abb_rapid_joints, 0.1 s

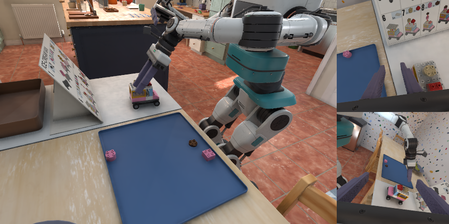R joints 29 53 -4 98 -53 89 -82, 427 -212 1033, 3 95 -31, 91 11 40, 128. L joints 95 29 -101 97 -121 72 81, 607 124 881, 56 5 -82, 10 -100 0, 41. Torso joints 299. Camera 642 804 1233, -19 -80 -57, -98 20 5
T_ROB_R: MoveAbsJ [29.0,53.3,-3.9,98.5,-53.5,89.3,-82.4], vmax, fine, tool0;
T_ROB_R: g_MoveTo 128.0;
T_ROB_L: MoveAbsJ [94.8,29.2,-101.5,97.1,-121.4,72.4,81.3], vmax, fine, tool0;
T_ROB_L: g_MoveTo 41.4;
Set_torso [299.2];

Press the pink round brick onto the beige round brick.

T_ROB_R: MoveAbsJ [29.3,53.4,-4.0,98.5,-53.4,89.3,-82.2], vmax, fine, tool0;
T_ROB_L: MoveAbsJ [92.9,36.1,-103.5,98.3,-128.6,65.7,78.7], vmax, fine, tool0;
T_ROB_L: g_MoveTo 43.5;
Set_torso [298.0];
